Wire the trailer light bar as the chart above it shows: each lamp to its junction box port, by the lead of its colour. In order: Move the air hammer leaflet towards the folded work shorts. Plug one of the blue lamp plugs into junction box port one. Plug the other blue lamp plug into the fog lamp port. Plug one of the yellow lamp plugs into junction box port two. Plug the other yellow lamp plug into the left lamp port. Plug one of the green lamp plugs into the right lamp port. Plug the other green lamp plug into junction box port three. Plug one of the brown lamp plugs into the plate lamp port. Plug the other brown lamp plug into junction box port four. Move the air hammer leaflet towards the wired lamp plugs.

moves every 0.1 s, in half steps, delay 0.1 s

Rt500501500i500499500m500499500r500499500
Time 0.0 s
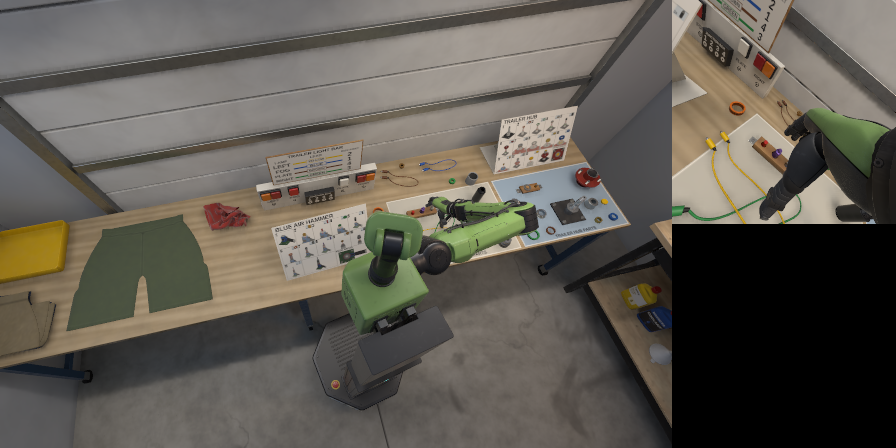C563 R606846442500600500461500592096t515488623i521606624m504606625r487607622e638740381

R492492514508506499500t500509501i500491501m500491500r500491500
R484480537522514498500t500511501i500487501m500488500r500488500
R473468554532520496500t500515501i500486501m500488500r500488500
R462458562536526496500t500512500i500489500m500488500r500488500
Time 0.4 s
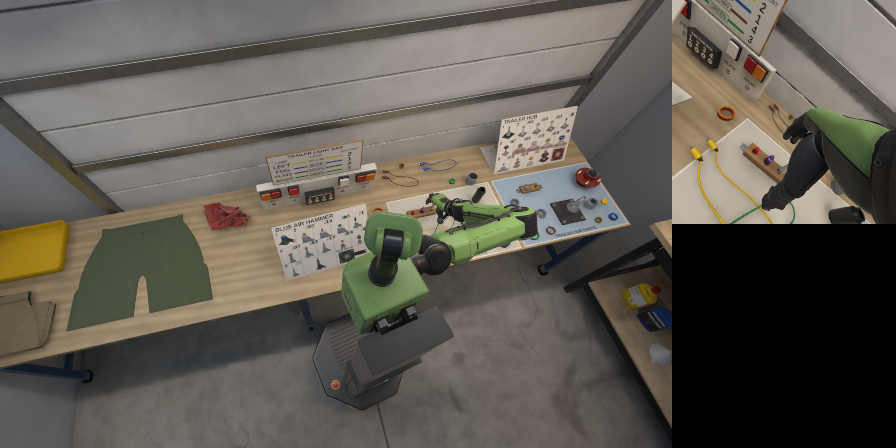C563 R604843447501600510467491594083t515497624i521594625m504596625r487597622e639743378

R450452562536530496500t500505500i500498500m500499500r500494500
R441448559530530499500t501516500i500491500m500495500r500494500
R430444555525528502500t500503500i500499500m500499500
R422440550519526503500t500513500i500493500m500495500r500498500
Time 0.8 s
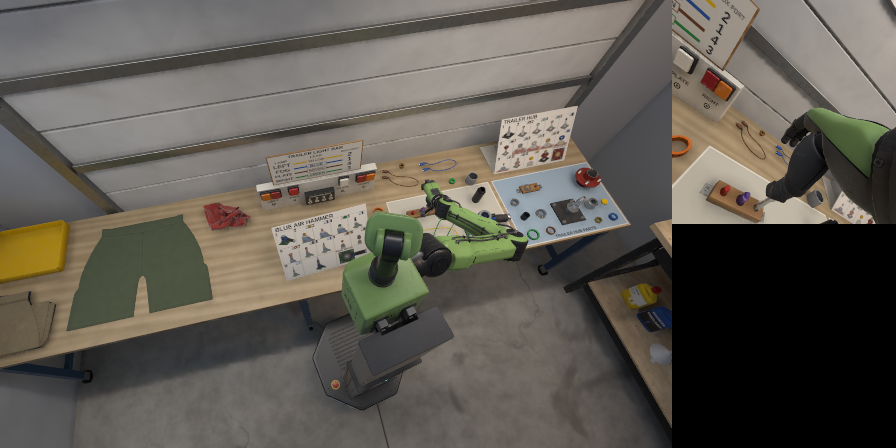C563 R594832460508595531486470594061t515512625i521585626m504589625r488587622e637763368

R420440541513522506500t499495500i500502500
R424440532507516507500
R433444524505512507500
R442450516501508506500
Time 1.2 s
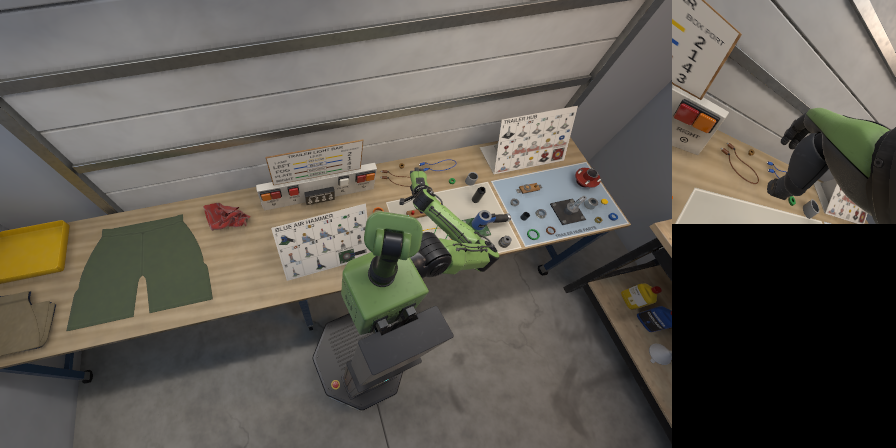C563 R578820468509592537501462593061t515510625i521585626m504586625r488586622e622786369

R461464509501506504500
R483484505500502502500
hold
R502500500
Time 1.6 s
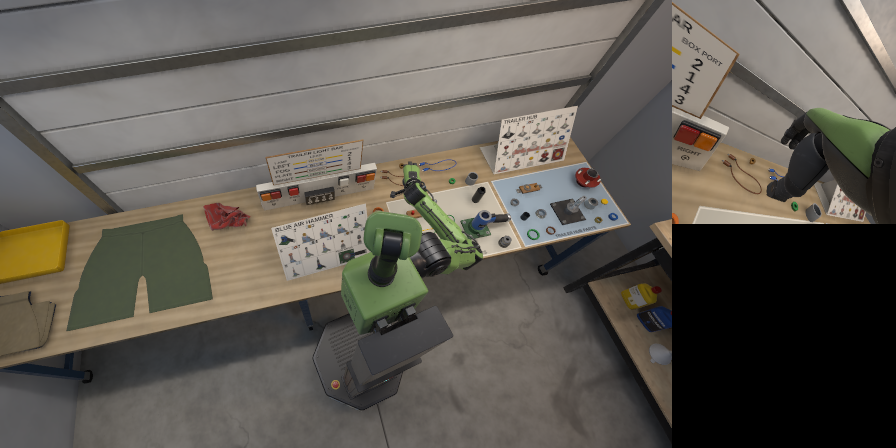C563 R571814470508592538506462592062t514509625i521586626m504586625r488586622e613793373

hold
R500496498
R498486500e502486500
R500480500e500478500
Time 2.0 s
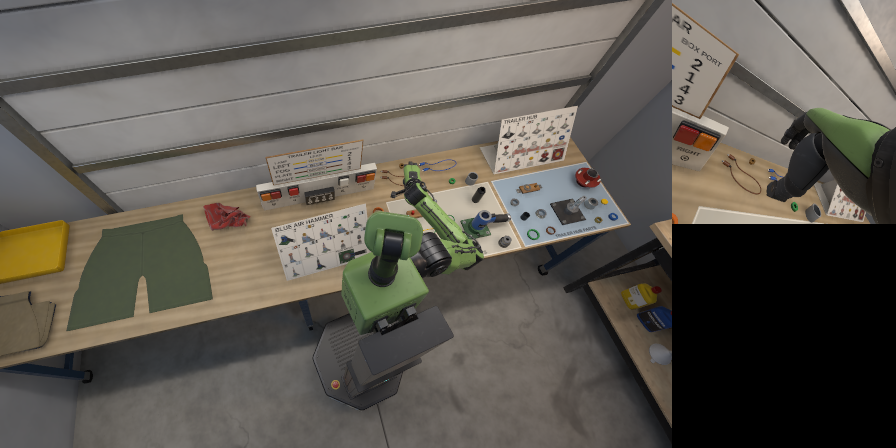C563 R571813470508592538506462592062t514509625i521586626m504586625r488586622e613793373

R500484500e500480500
hold
hold
R500500500
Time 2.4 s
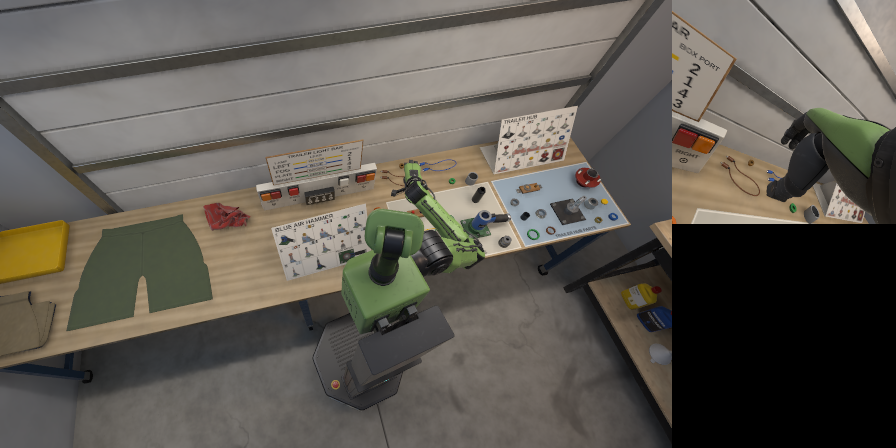C563 R571811470508592538505462592062t514509625i521586626m504586625r488586622e613790372

hold
hold
B500500502
B500500507
B500500515
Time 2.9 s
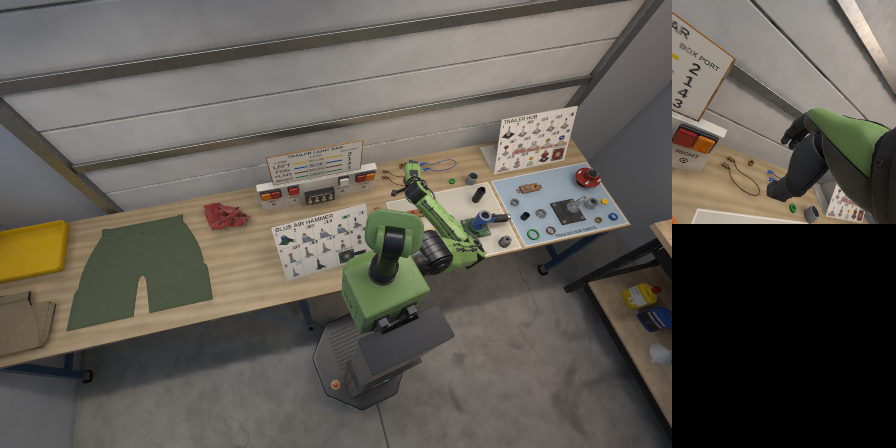C563 R571811470508592538505462592062t514509625i521586626m504586625r488586622e613790373

B500500524
R496500501 B500500532
B500500540
B500500547
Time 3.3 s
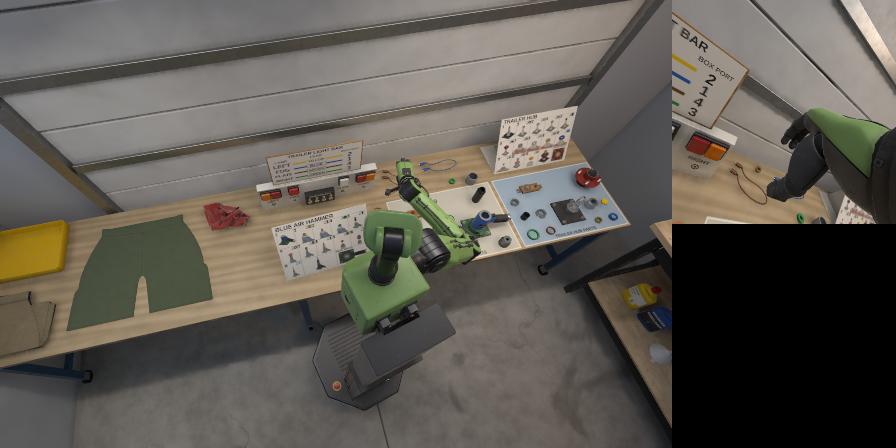C563 R561811472505592538500462592062t514509625i521586626m504586625r488586622e609790378

B500500553
R498500500 B500500559
B500500565
B500500571
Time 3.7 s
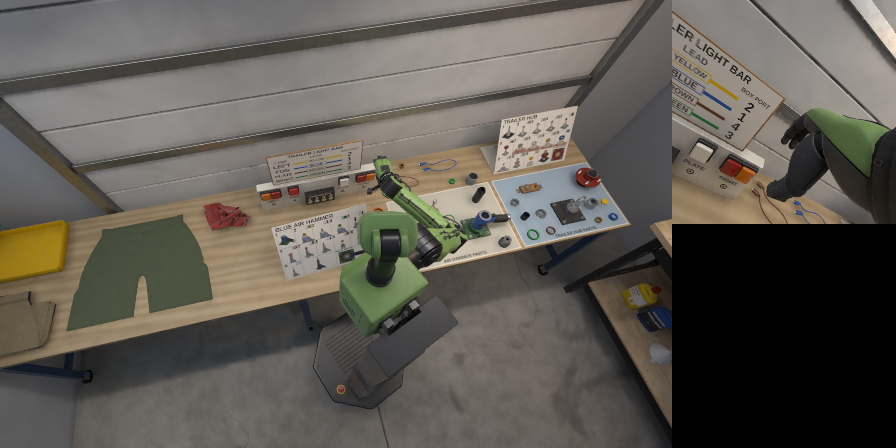C563 R537811475499592538486462591062t514509625i521586626m504586625r488586622e598790389

R498500500 B500500575
R496498499 B500500578
B500500581
B500500584
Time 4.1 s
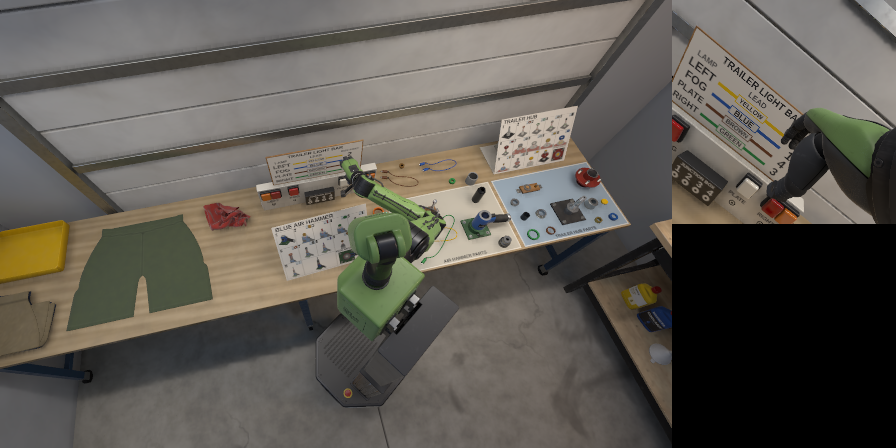C563 R502811474491592537466462586062t514509625i521586626m504586625r488586622e580791402

B500500586
B500500587
B500500587
B500500585
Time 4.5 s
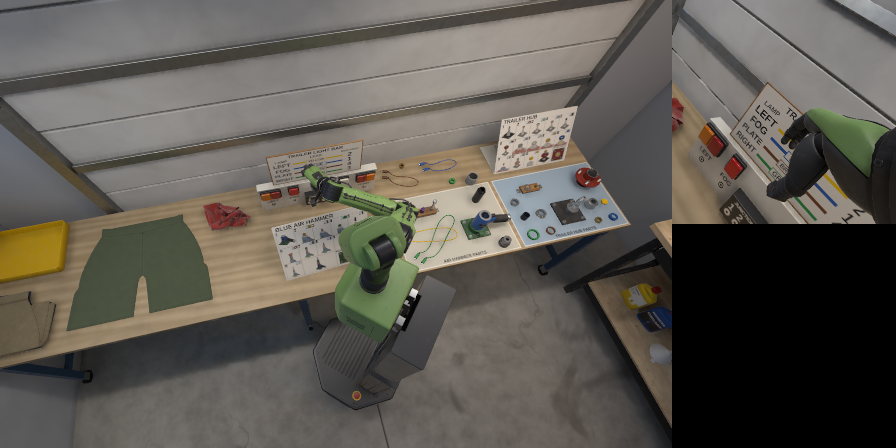C563 R463811462482592534446462575062t514509625i521586626m504586625r488586622e556791412

B500500583
B500500581
B500500578
B500500574
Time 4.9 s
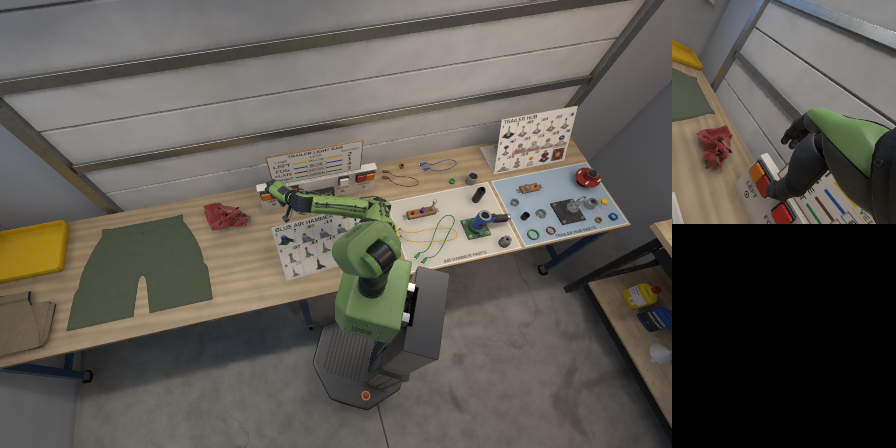C563 R429811442475592529429462560062t514509625i521586626m504586625r488586622e532791416

B500500569
B500500563
R501500502 B500500557
B500500551
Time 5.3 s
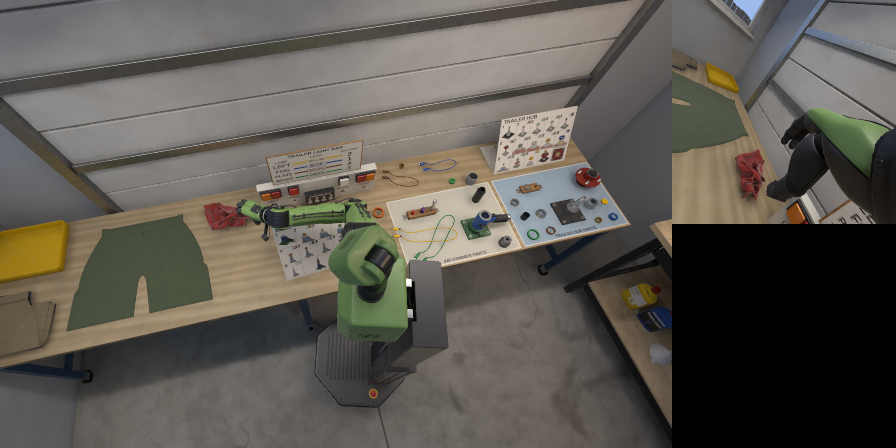C563 R405811419469592523419462544062t514509625i521586626m504586625r488586622e511791415

B500500544
R502500499 B500500537
R503500501 B500500529
B500500521
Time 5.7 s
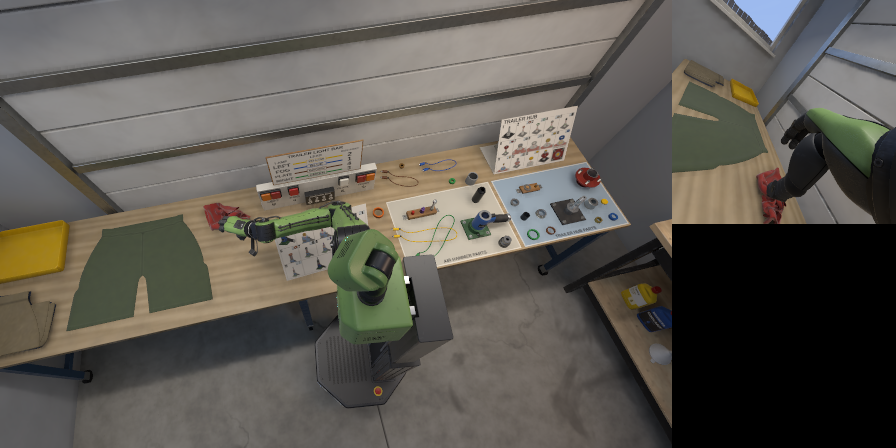C563 R392811401467592519414462533062t514509625i521586626m504586625r488586622e498790412

B500500512
R503500501 B499500504
B494500498
B485500492
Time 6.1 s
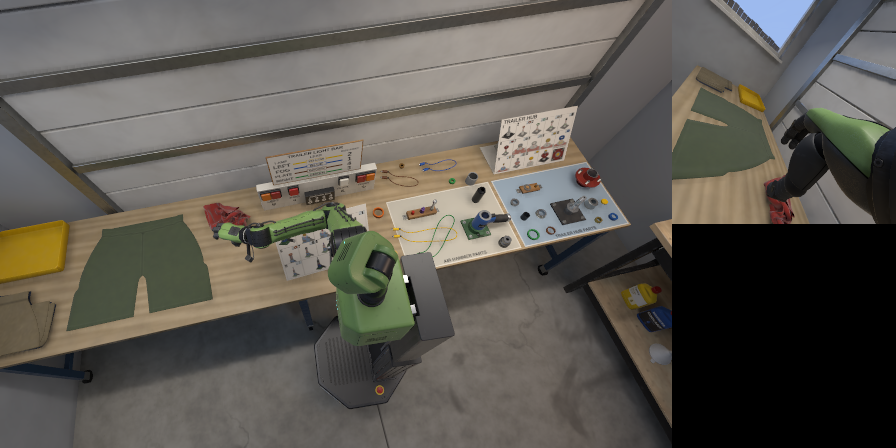C563 R389811396466592517412462529062t514509625i521586626m504586625r488586622e494790411

B474500485
R507496501 B463501479
B454501475
R508496503 B446501472
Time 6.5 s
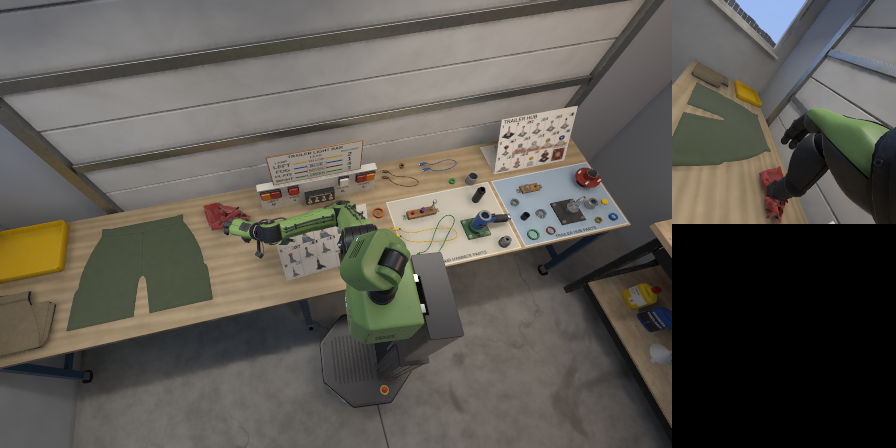C563 R401811402467592519413462532062t514509625i521586626m504586625r488586622e508790413

B440502469
B434502465
B431502465
B430502464
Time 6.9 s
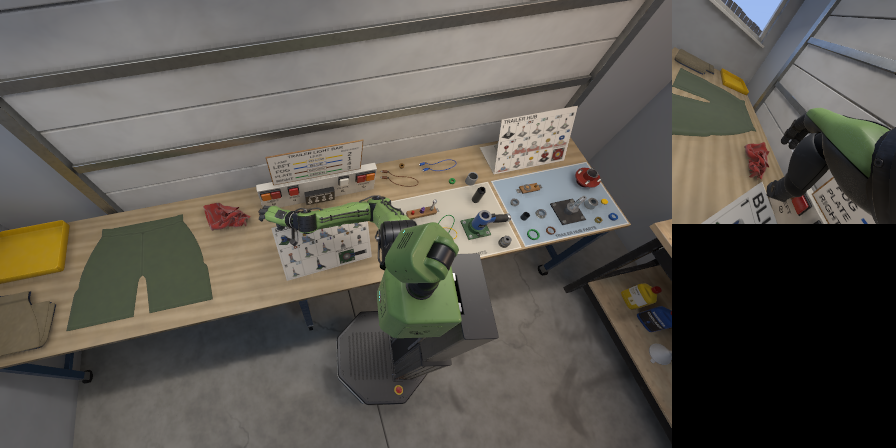C563 R435811416468592522417462540062t514509625i521586626m504586625r488586622e541790418

B431503463
B433502464
B436502468
B441502470
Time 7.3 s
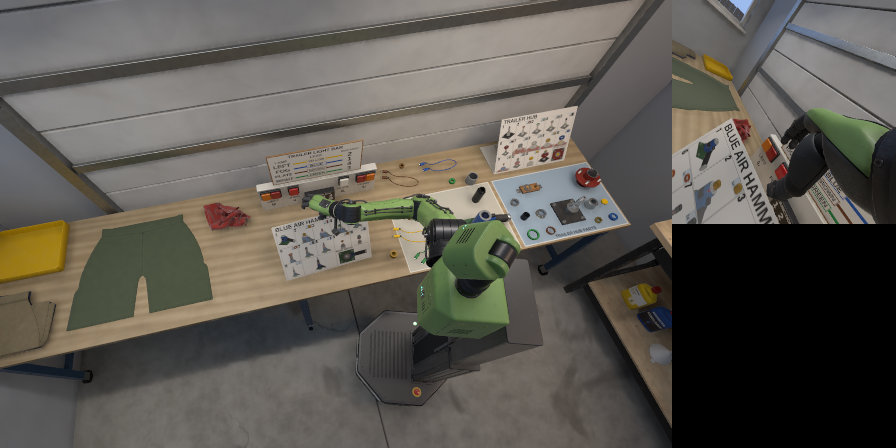C563 R476811428470592525422462549062t514509625i521586626m504586625r488586622e581790418

B448502472
B456501478
B465501484
R490502498 B475501488
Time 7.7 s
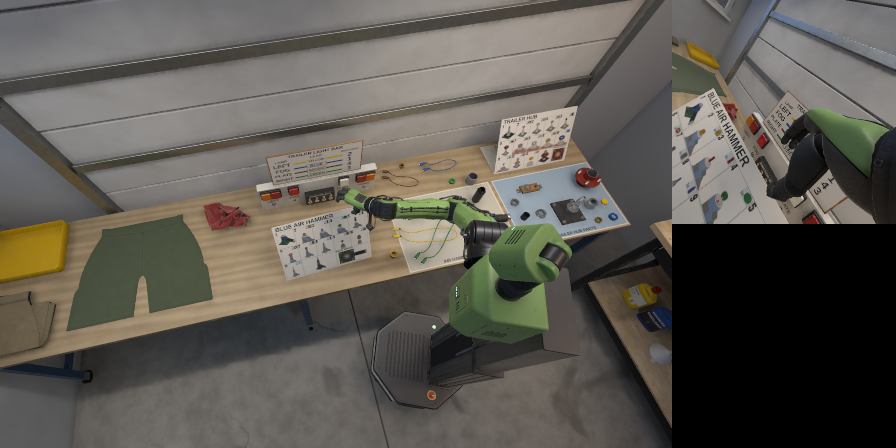C563 R509810434472592527426462555062t514509625i521586626m504586625r488586622e612790416

B486500493
R494502500
hold
hold
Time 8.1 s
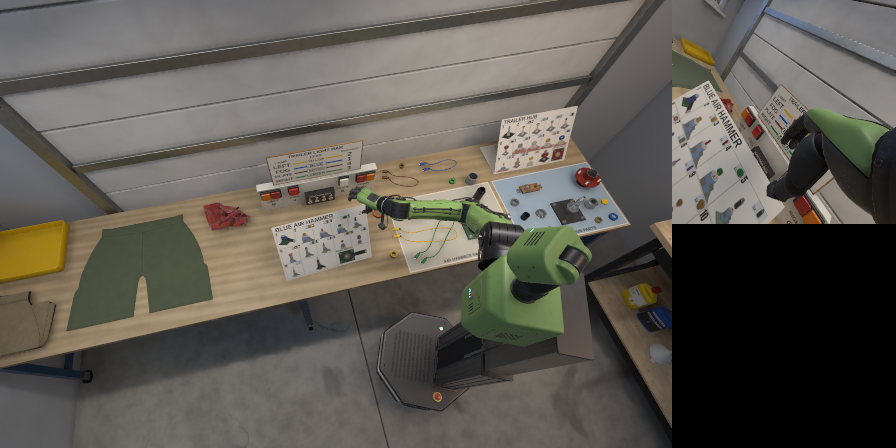C563 R518810435473592528427462557062t514509625i521586626m504586625r488586622e621790414

hold
hold
R487508530494514500500 B500500500
R465520559487528498500
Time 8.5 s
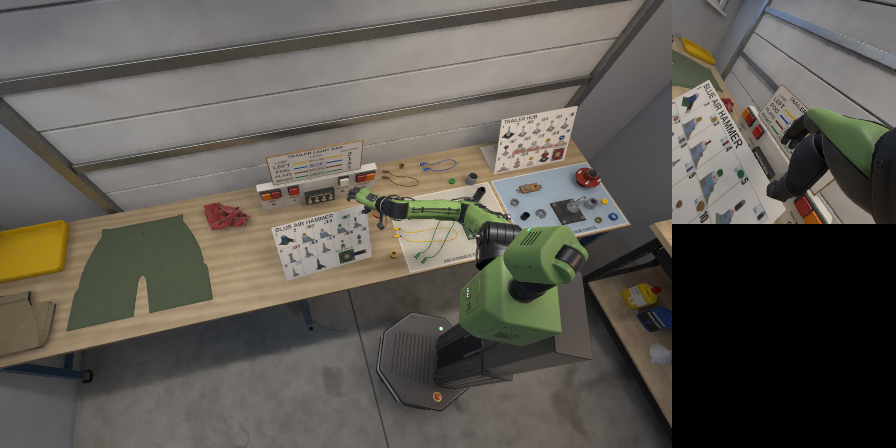C563 R517811435473592528427462557062t514509625i521586626m504586625r488586622e621790414

R446528573479538498500
R438532571473542498500
R436530557469540497500
R436526538468536495500
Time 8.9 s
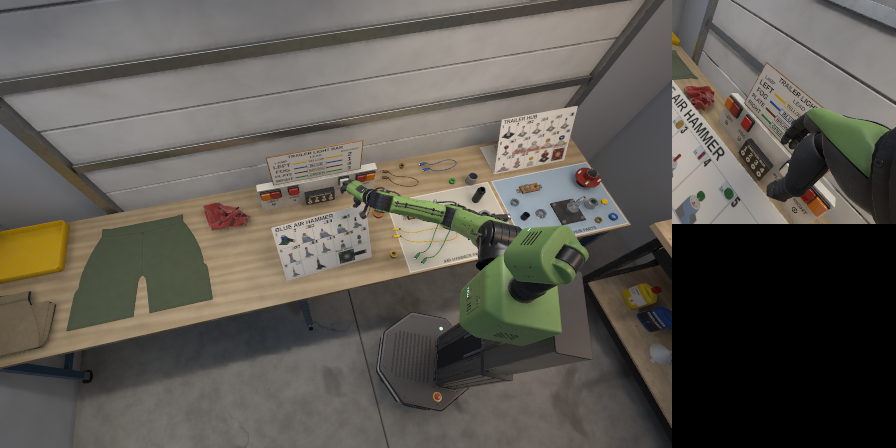C563 R508817448480596520443472577062t514509625i521586626m504586625r488586622e604794410

R432520513466532494500
R428516495465528493500
R430510477465522493500
R434502464469516491500
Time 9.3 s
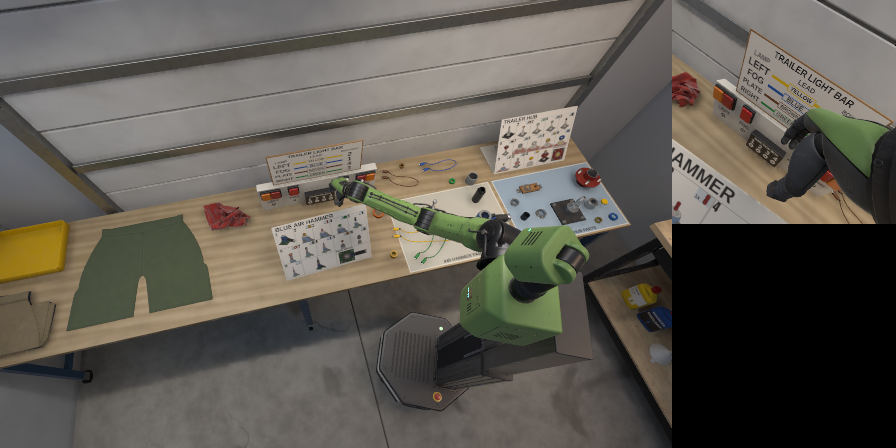C563 R493822451487599499463497593062t514509625i521586626m504586625r488586622e578789404

R444494457473510493500
R452488457477506494500
R464488463484504496500
R472490471489502497500
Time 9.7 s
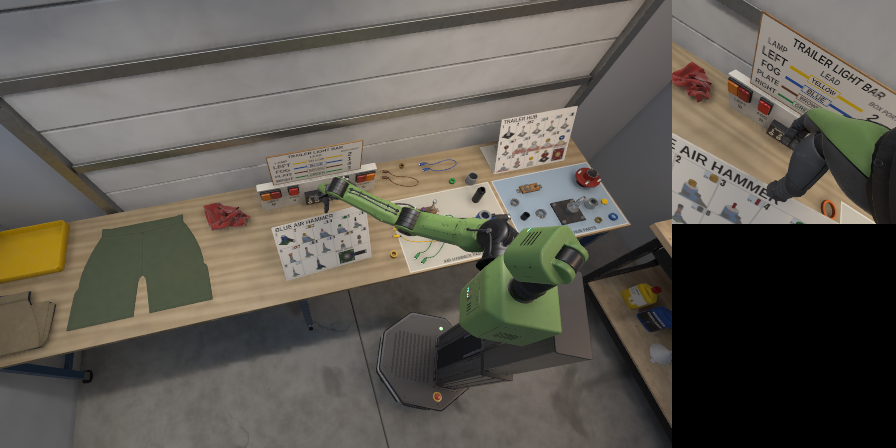C563 R481821442492597479471518594062t514509625i521586626m504586625r488586622e560780400

R483494483
R494496494497500500500
hold
hold
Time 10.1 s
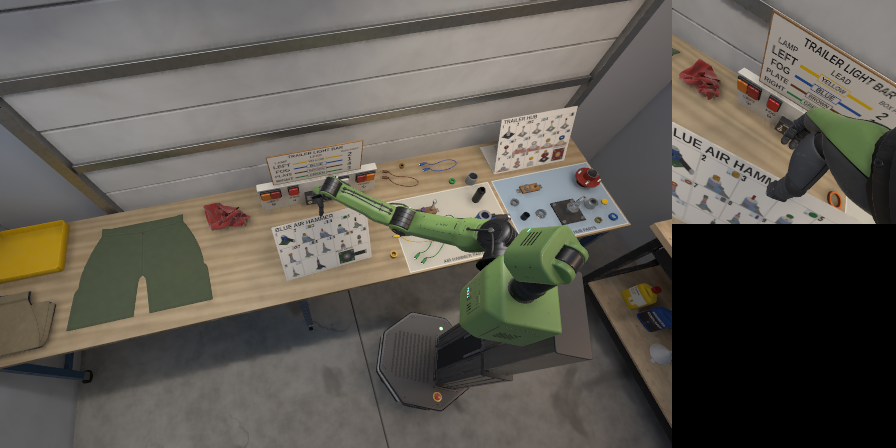C563 R477820438493596474473524593062t514509625i521586626m504586625r488586622e555776398

R500500500500500500500
hold
hold
R497516494499500499500t501503500i500497500m500496500r500496500
R497532489t501504500i500496500m500495500r500495500
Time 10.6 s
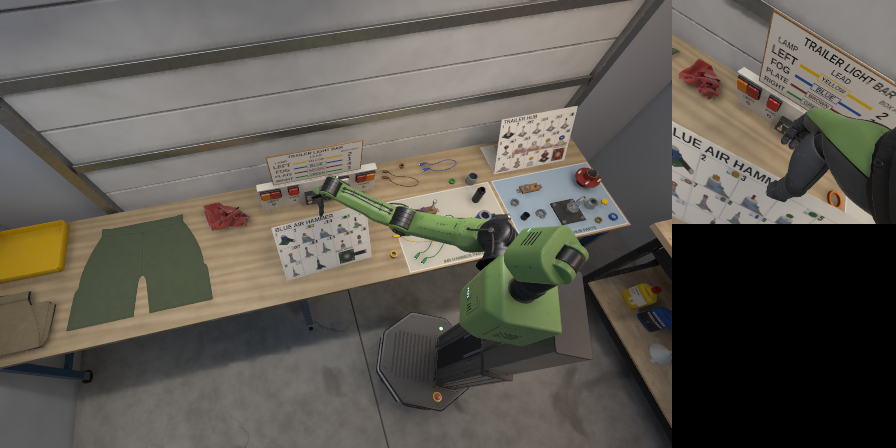C563 R477820438493596474473524593062t514509625i521586626m504586625r488586622e555776398

R499542482496500499500m500495500
R503544477i500499500m500499500
R504544476497500500500t500510499i500495499m500497499
R506542477t500502500i500498500m500499500
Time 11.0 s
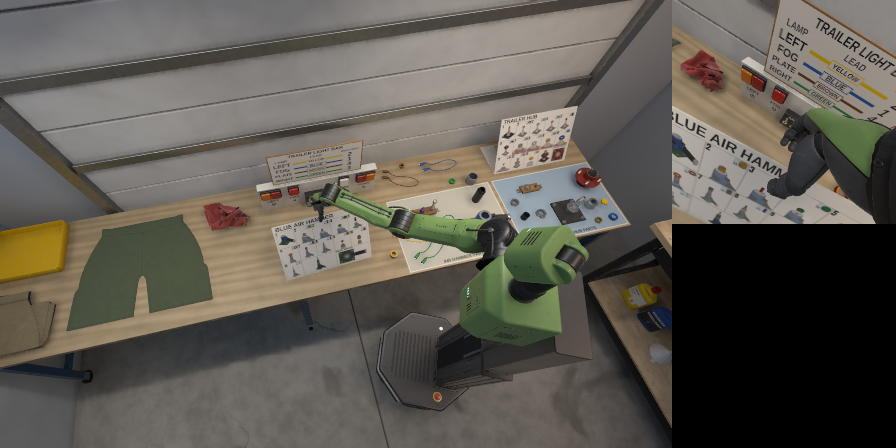C563 R477829434494596471473526593054t515512625i521582626m504581625r488581622e555777396

R506534480497500500500t500509499i500494499m500497499
R506530483t500496500i500501500m500501500
R502518490499500499500
R500506497
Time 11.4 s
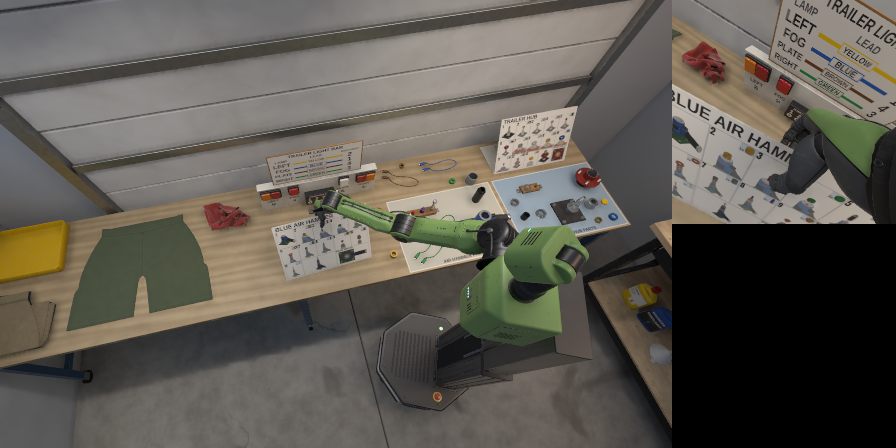C563 R478836430494595469473528592046t515517624i521578625m504579625r488581622e557781393

hold
Rt500504500i500496500m500496500r500496500
Rt500505500i500495500r500495500
Rt500505500i500495500m500496500r500495500
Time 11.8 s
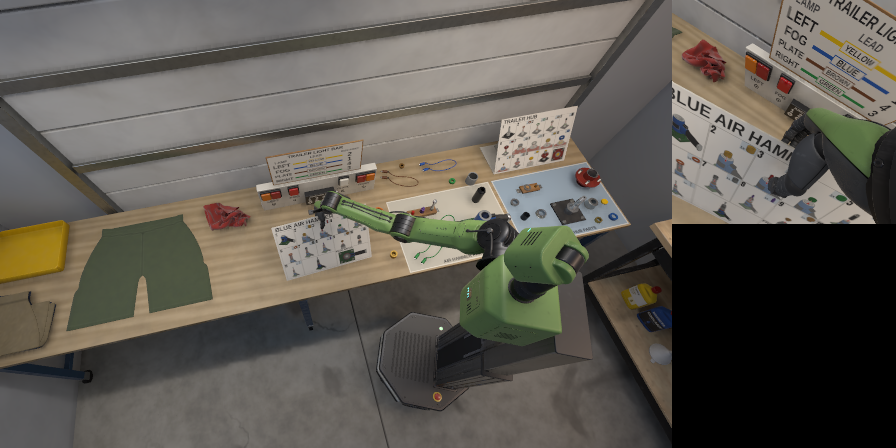C563 R478836430495595469473528592048t515516624i521578625m504578625r488579622e557781393

Rt500504500i500495500m500496500r500495500
Rt500504500i500495500m500496500r500495500
Ri500495500m500496500r500495500
Rt500504500i500496500m500496500r500495500
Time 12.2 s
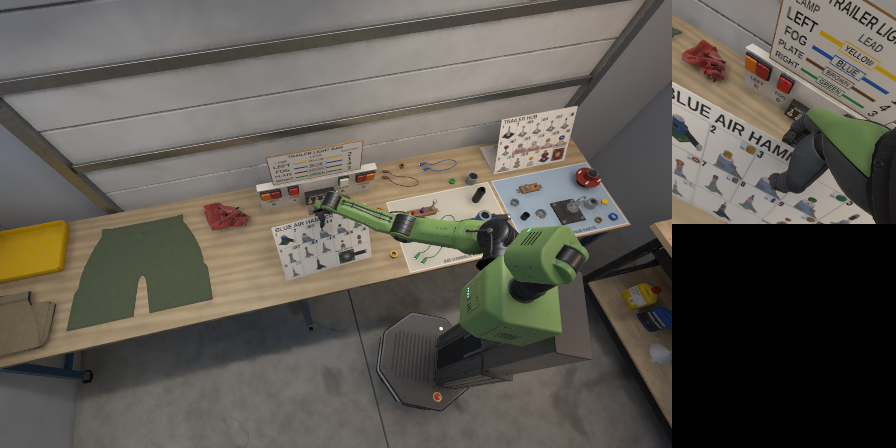C563 R478836430495595469473528592037t515521624i521571625m504573625r488573622e557781393

Rt500504500i500496500m500496500r500495500
Rt500504500i500496500m500496500r500495500
Rt500504500i500496500m500496500r500495500
Rt500504500i500496500m500496500r500495500
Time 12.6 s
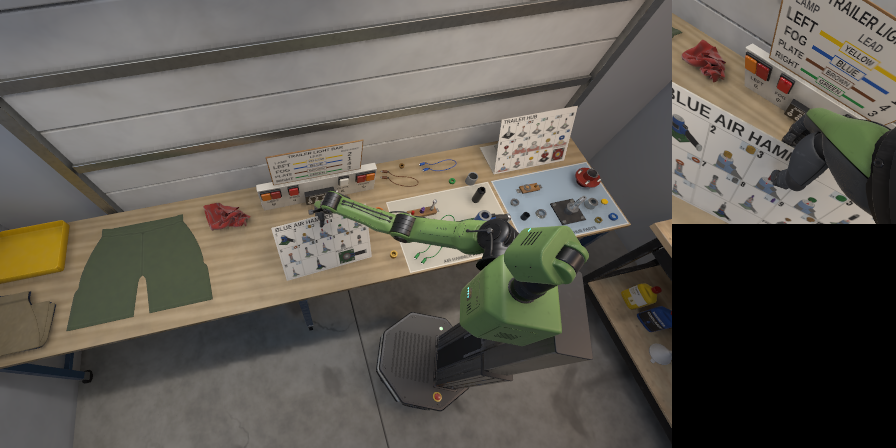C563 R478836430495595469473528592029t515525624i521567625m504569625r488567622e557781393

Rt499504500i500495500m500496500r500495500
Rt499504500i500495500m500496500r500495500
Rt500504500i500495500m500496500r500495500
Rt500504500i500495500m500496500r500494500
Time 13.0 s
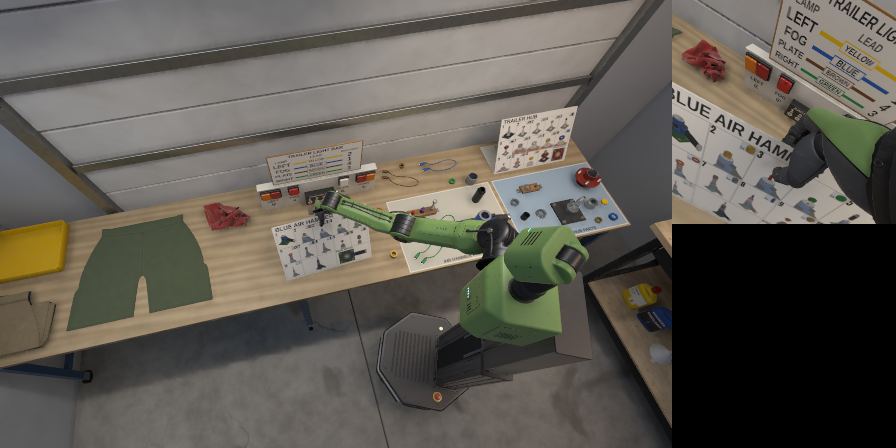C563 R478836430495595469473528592017t515530624i521561625m504563625r488560622e557781393

Rt500505500i500495500m500496500r500494500
Rt500505500i500495500m500496500r500494500
Rt500505500i500495500m500496500r500495500
Rt500505500i500495500m500496500
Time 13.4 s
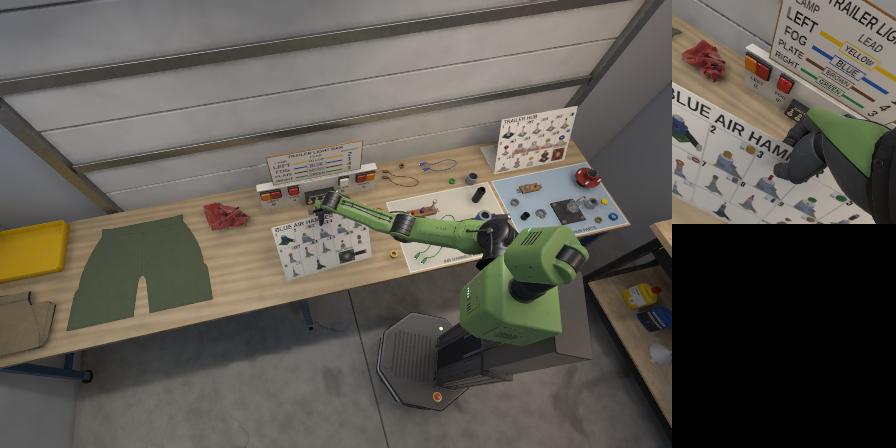C563 R478836430495595469473528592006t515535624i521555626m504559625r488553622e557781393

Rt500505500m500496500r500499499
Rt500500499i500499499m500496500
Rt500500499m500496500
Rt500508498i500494498m500499500
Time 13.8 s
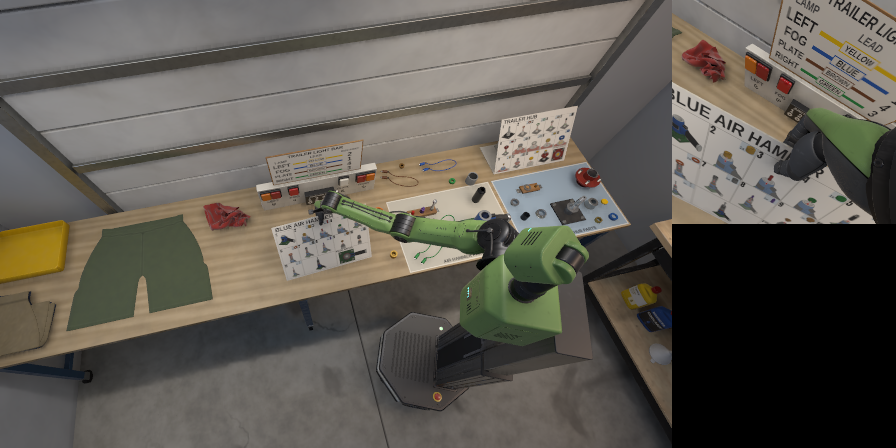C563 R478836430495595469473528592002t515537625i521553626m504554625r487553622e556781393

Rt502521493i499487496m500497498r500498499
Rt504532486i498481492m500494496r501496498
Rt504534483i497479490m501492495r501495498
Ri497478489
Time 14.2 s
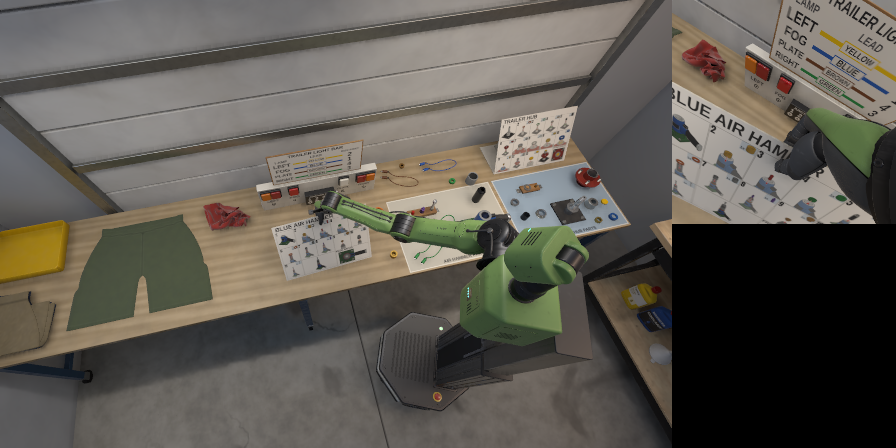C563 R478836430495595469473528592000t515540624i522552626m504553625r487553622e556781393

hold
hold
R501496493
R504492484
R507486476500500500500
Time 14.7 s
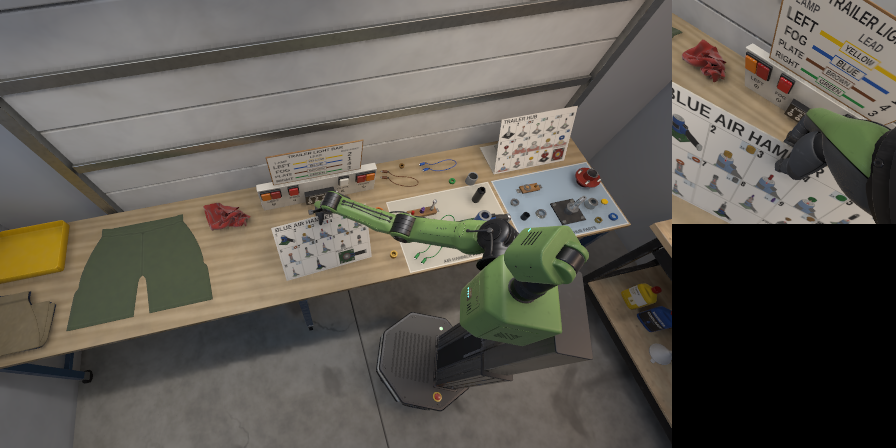C563 R478836430495595469473528592000t515540624i522552626m505553624r488553622e557781393

R510484470499500499500
R512482461497500497500
R515480452496500499500
R515476446496500499500
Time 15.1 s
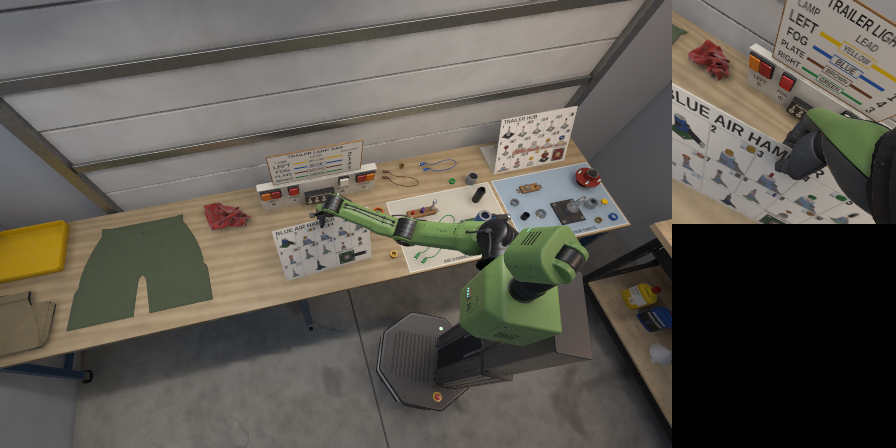C563 R480833424495595468473530592000t515540624i522552626m505552624r488552622e559785391

R516472445494500497500
R512462452494500497500
R509450463496500499500
R504444479
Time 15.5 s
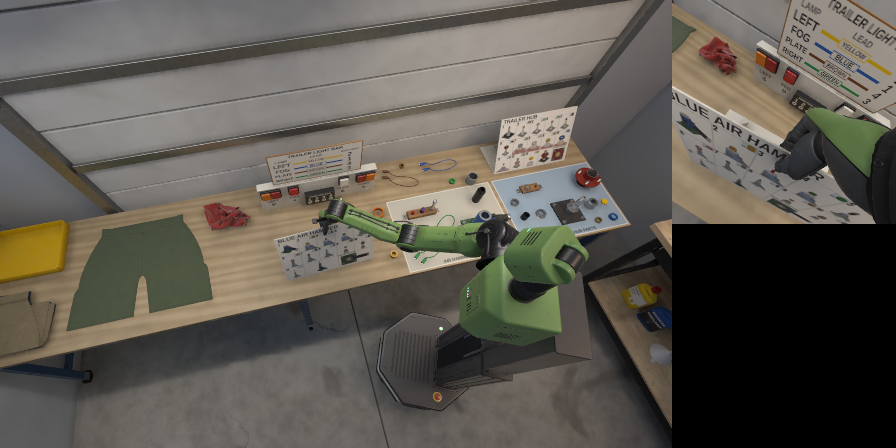C563 R483828414496594465473533591000t515540624i522551626m505552624r488552621e562790387

R502446490
R499450496
R499458499
R500474500
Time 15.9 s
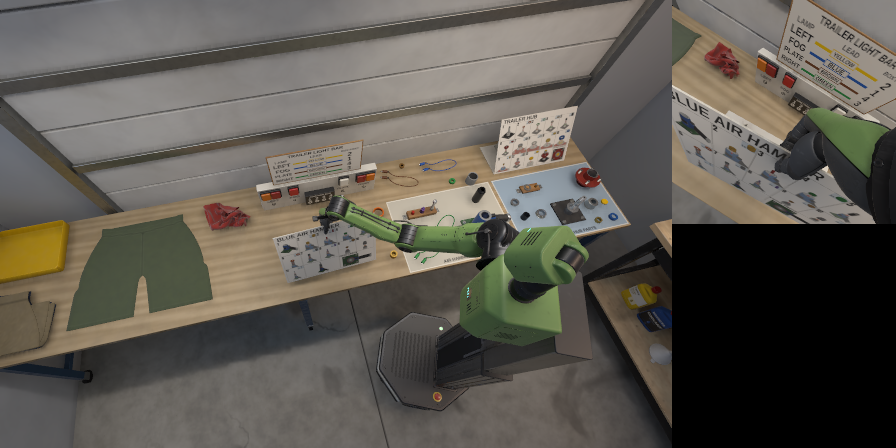C563 R484816410496593464473534590000t515540624i522551626m505552624r488552621e561788387

hold
Rt505533483m499494497
hold
hold
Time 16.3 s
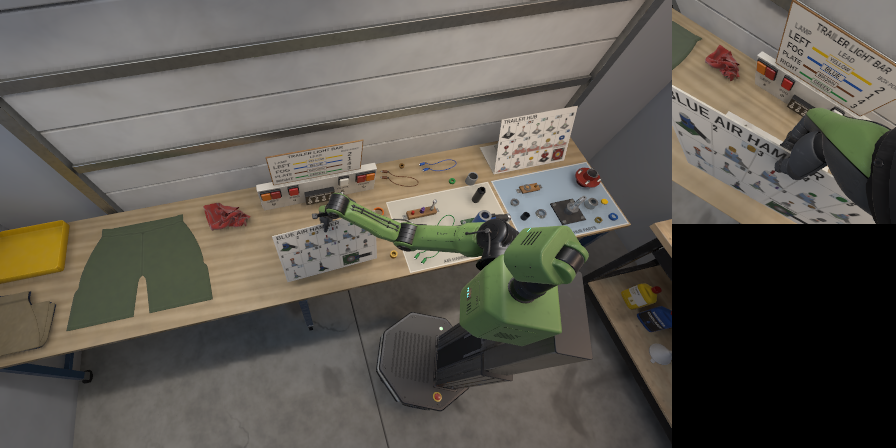C563 R484813410496593464473534590000t515540624i522551626m505552624r488552621e560787388

hold
R500498497
hold
R500498497
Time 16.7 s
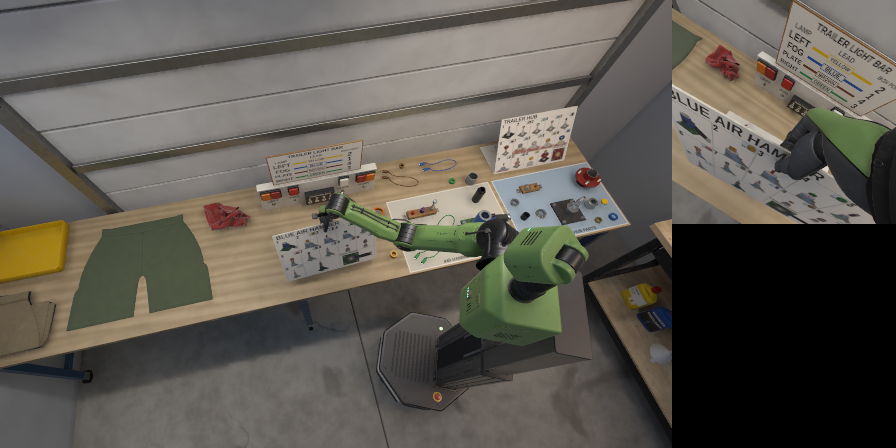C563 R484814410496593464473534590000t515540624i522551626m504552624r488551621e560787388

hold
hold
B502500502
B508500509
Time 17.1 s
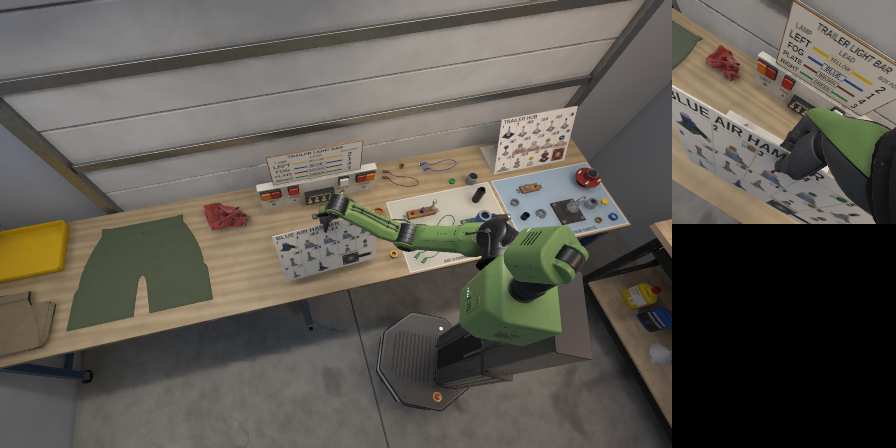C563 R484814410496593464473534590000t515540624i522551626m504552624r488551621e560787387

R499498499 B518500519
B528501530
R489502497 B537501539
B545502548
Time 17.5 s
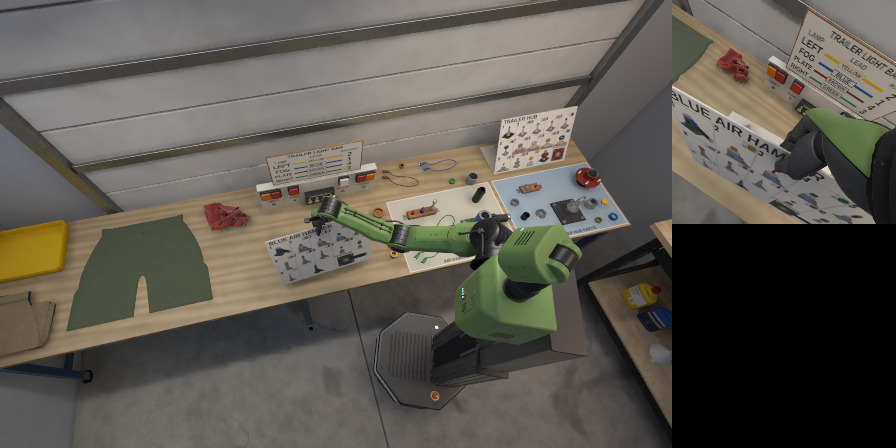C563 R474813404498593464469534589000t515540624i522551626m504552624r488551621e550787385

B552503555
R498498497 B558503562
B563504566
B567504571
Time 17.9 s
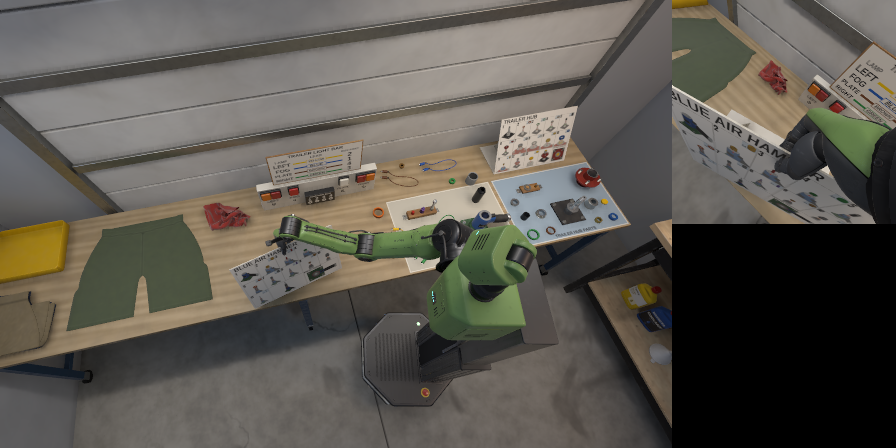C563 R444813386503593464457534584000t515539624i522551626m504552624r488551621e518787376

R497498495500498500500 B570505574
B571505575
B572505575
B571505573
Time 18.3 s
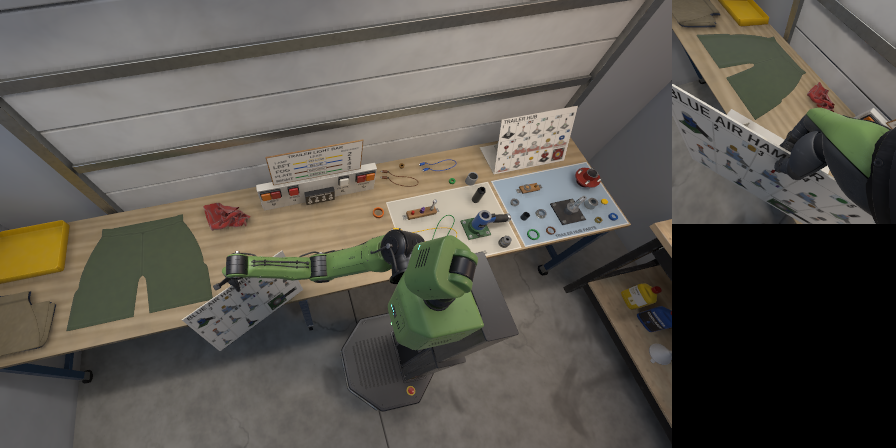C563 R399814344512593465438534571000t515539624i522551626m504552624r488551621e477787354

B567505571
Ri497478489m501495498 B563504567
B558504560
B552503554
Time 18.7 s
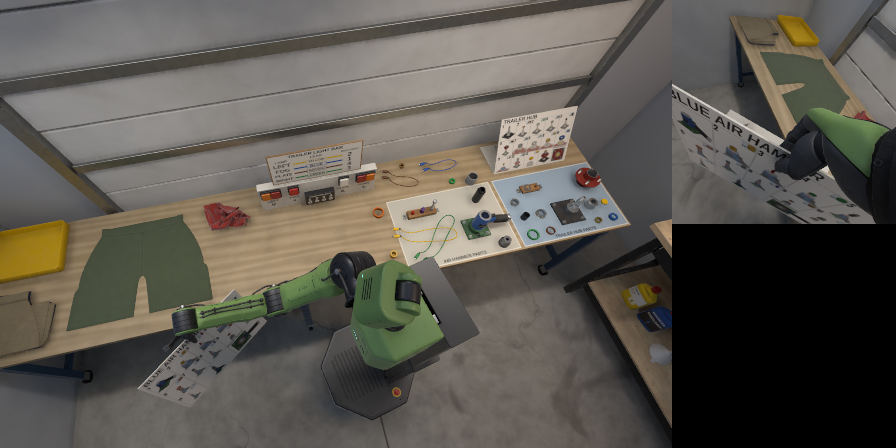C563 R368814299519593469424534556000t515540624i522551626m504552624r488551621e443787326

B545503546
R504496502 B536502536
B527501527
B518501517
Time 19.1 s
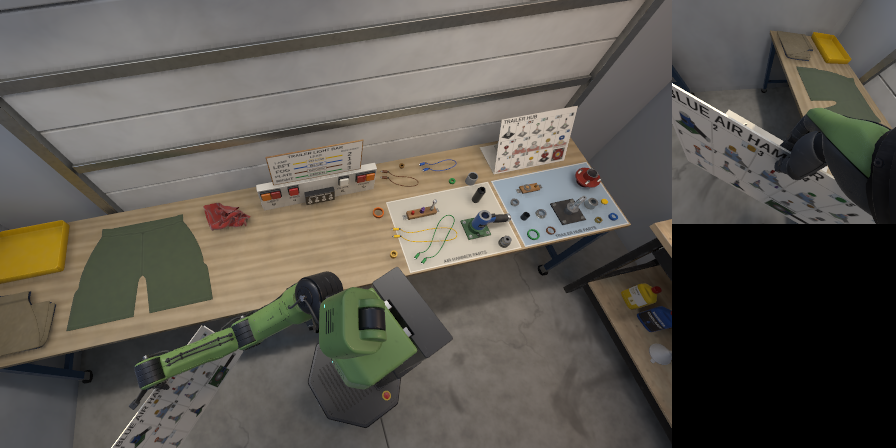C563 R353814265523593472417534544000t515540624i522551626m504552624r488551621e424787303

R506494508500502500500 B509501509
B506501499
B511501488
B522500476
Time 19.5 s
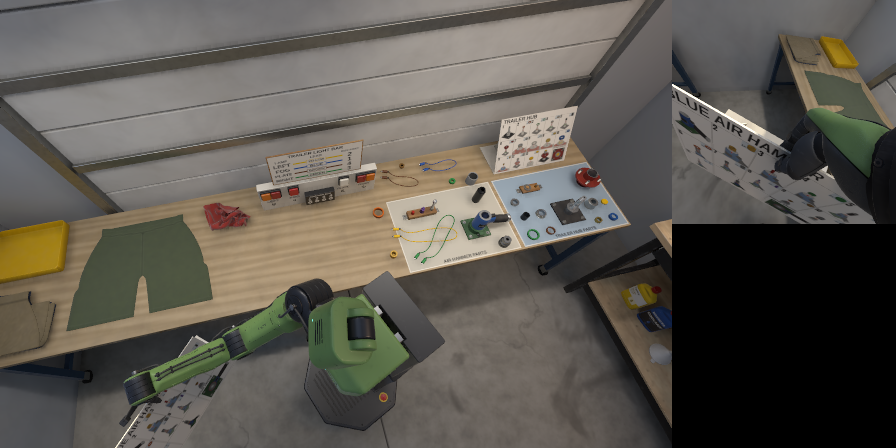C563 R350814258524593473416534543000t515540624i522551626m504552624r488551621e419787297

R496502496500500500500 B533500462
B543499450
R492502498 B551498440
B557496430
